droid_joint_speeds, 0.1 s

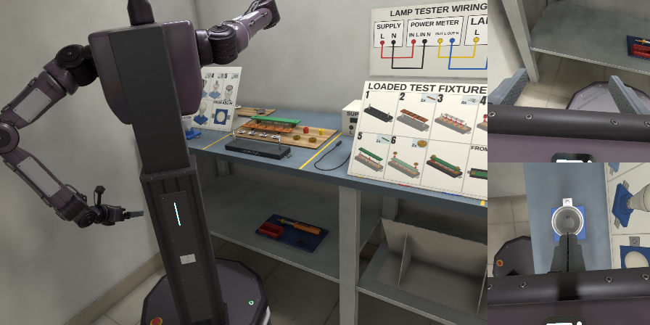R joints 108 44 -111 126 -56 -8 -56, 434 -72 951, 28 28 -92, 71 -71 0, 0. L joints -48 50 -44 90 33 33 -155, 130 222 652, 71 -52 -47, -58 -81 0, 110. Torso joints 721. Base. Camera -1101 -133 1347, 90 -9 -42, -15 -98 -12

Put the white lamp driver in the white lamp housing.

[-0.22, -0.16, -0.08, -0.18, 0.15, -0.18, -0.09, 1.00, 0.00, 0.00, 0.00, 0.00, 0.01, 0.00, 0.00, 0.00, 0.000, 0.000, 0.000, 0.00]
